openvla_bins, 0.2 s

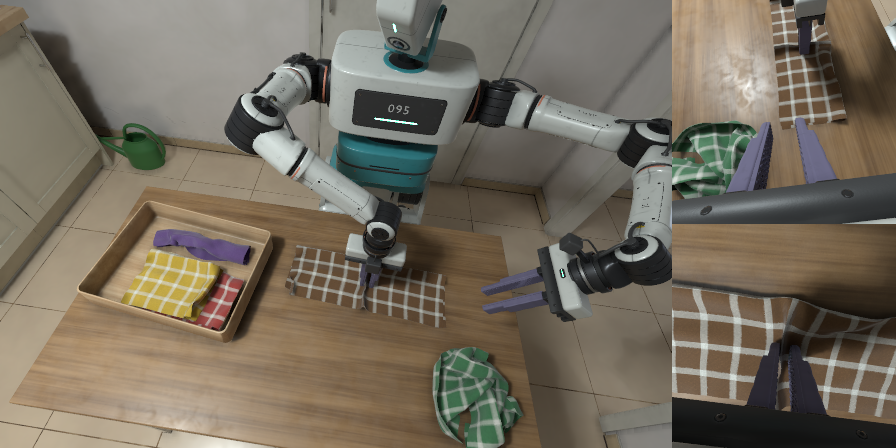R 81 147 876, -5 59 81, 98 20 -8, 13. L 319 156 704, -61 39 69, 17 -79 59, 30. Base. Camera 800, 6 -59 -80

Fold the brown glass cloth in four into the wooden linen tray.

128 128 128 127 128 128 24 128 128 128 128 128 128 60 128 128 128
